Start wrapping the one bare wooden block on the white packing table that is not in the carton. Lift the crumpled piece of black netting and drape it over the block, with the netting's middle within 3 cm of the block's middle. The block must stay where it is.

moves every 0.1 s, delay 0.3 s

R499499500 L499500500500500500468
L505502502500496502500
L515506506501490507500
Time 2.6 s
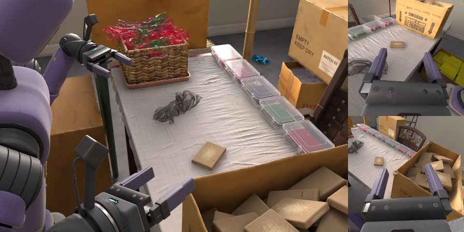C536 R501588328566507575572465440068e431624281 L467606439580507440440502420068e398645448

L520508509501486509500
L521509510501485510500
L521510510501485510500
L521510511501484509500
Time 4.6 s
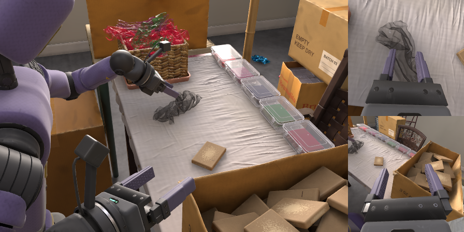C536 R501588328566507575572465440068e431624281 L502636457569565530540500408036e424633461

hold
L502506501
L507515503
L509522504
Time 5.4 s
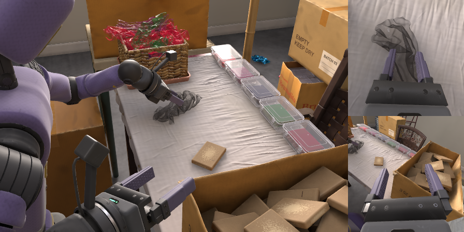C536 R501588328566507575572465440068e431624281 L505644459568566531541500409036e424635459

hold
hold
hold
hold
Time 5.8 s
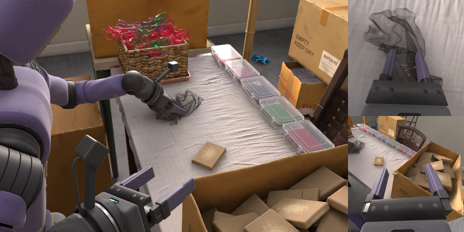C536 R501588328566507575572465440068e431624281 L506651459569566530540500409036e422638458

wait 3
L498499500499500500490
L498499500499500500490
L499499501500500500490
L499499501500500500490
L499499500500500499490
L499500500500500499490
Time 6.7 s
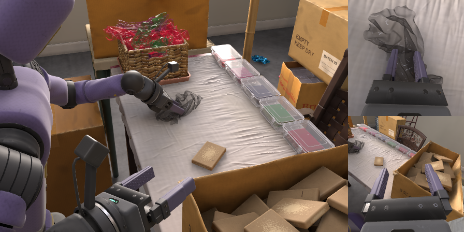C536 R501588328566507575572465440068e431624281 L506651459568566530540500409026e422638458

L499500500500500500490
L499499500500500500492
L499499500500500500495
hold
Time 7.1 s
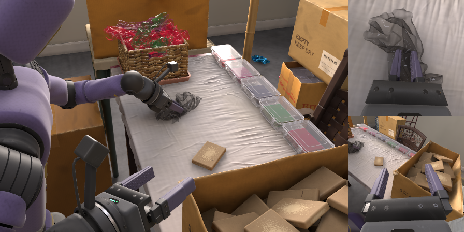C536 R501588328566507575572465440068e431624281 L506651459569566530540500409011e421638458

hold
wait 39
L499498500
L499491500
L499482499
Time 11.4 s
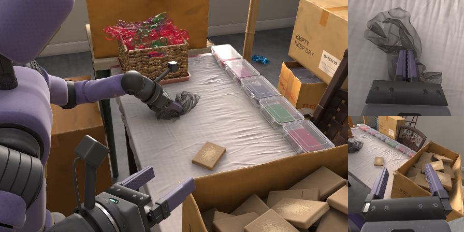C536 R501588328566507575572465440068e431624281 L506651459569566530540500409002e422638458

L500473498
L501467495
L502466491
L504468487
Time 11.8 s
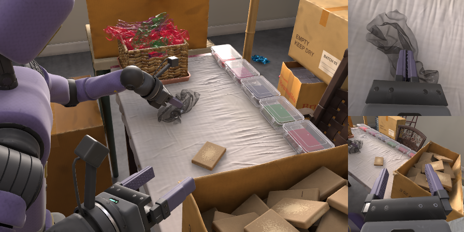C536 R501588328566507575572465440068e431624281 L506646459569566530540500409002e423637458

L505476485e523489498
L505485485e517489500
L502492492e509493500
L500497498
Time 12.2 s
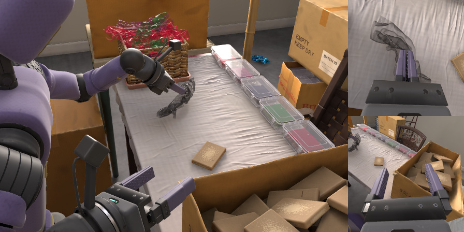C536 R501588328566507575572465440068e431624281 L508631453569566530540500409002e434631459

hold
hold
hold
hold
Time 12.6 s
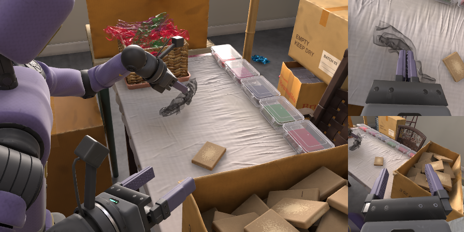C536 R501588328566507575572465440068e431624281 L509629451569566530540500409002e436629459

hold
hold
hold
hold
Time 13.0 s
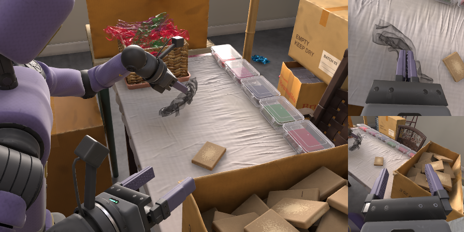C536 R501588328566507575572465440068e431624281 L509629451569566530540500409002e436629459

L503498489500502500500e507495500
L508497476500504499500e513489500
L511497467500506499500e518489496
L513497461500508499500e522490491
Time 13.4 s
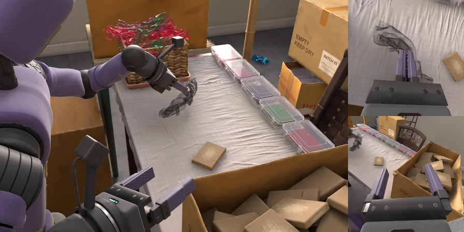C536 R501588328566507575572465440068e431624281 L510629449569566529539500408002e437628459

L514498459500508499500e524493487
L514501458500508499500e523492486
L514504458500508499500e521496483
L514508460500508499500
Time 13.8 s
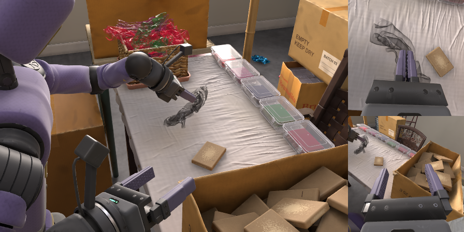C536 R501588328566507575572465440068e431624281 L516628433572565523530500405002e446624456

L513515463500508499500
L511522467500507499500
L507528475e504511486
L504531484e501507493
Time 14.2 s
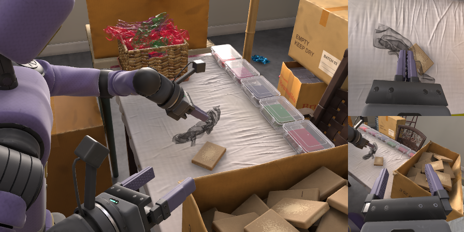C536 R501588328566507575572465440068e431624281 L523632415575564515519501402002e454624448

L501527492e498505498
L499519498
L499509500
hold
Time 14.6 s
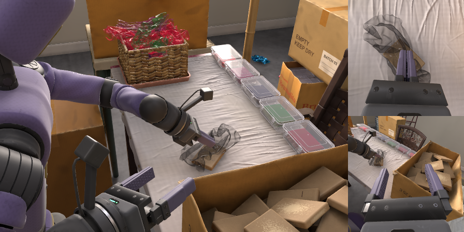C536 R501588328566507575572465440068e431624281 L526644408576564513516501401001e456627444

hold
hold
hold
L499499501500500500527
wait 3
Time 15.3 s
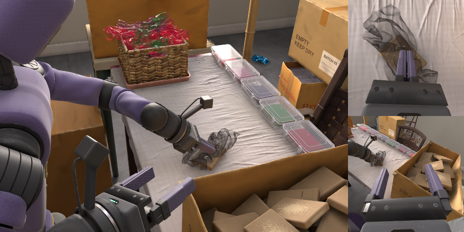C536 R501588328566507575572465440068e431624281 L526647407576564512516500401001e455629444

hold
hold
L498497500
L496489500
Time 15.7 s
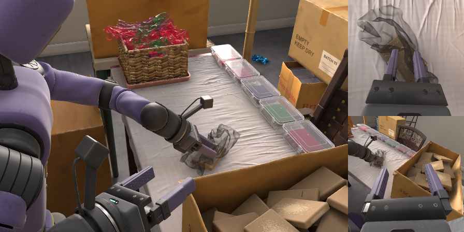C536 R501588328566507575572465440068e431624281 L526647407576564512516500401028e455629444

L492478500
L486468499e507483506
L479462498e508475509
L473460497e508468510
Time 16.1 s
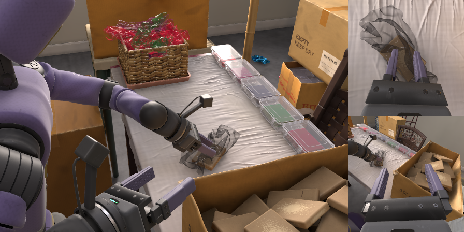C536 R501588328566507575572465440068e431624281 L525645407576564512516500401028e455628444

L470463496e507464510
L471470496e505466508
L476477498e503471505
L486488499e501483503
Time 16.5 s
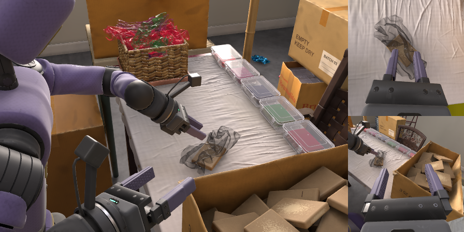C536 R501588328566507575572465440068e431624281 L515628406576564512516500401028e458614449

L495496500
hold
hold
hold
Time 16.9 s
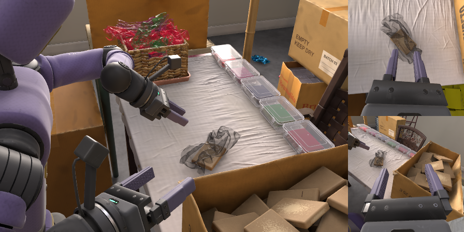C536 R501588328566507575572465440068e431624281 L507620405576564512516500401028e459606451

hold
hold
hold
hold
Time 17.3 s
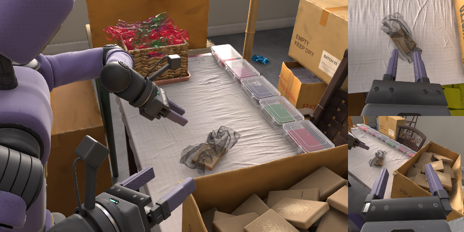C536 R501588328566507575572465440068e431624281 L507620405576564512516500401028e459606451

hold
hold
hold
hold
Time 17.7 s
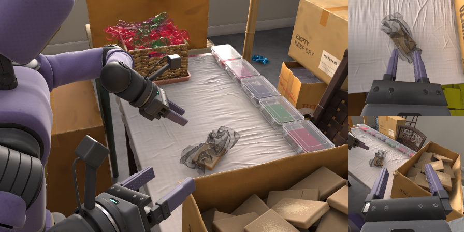C536 R501588328566507575572465440068e431624281 L507620405576564512516500401028e459606451

done
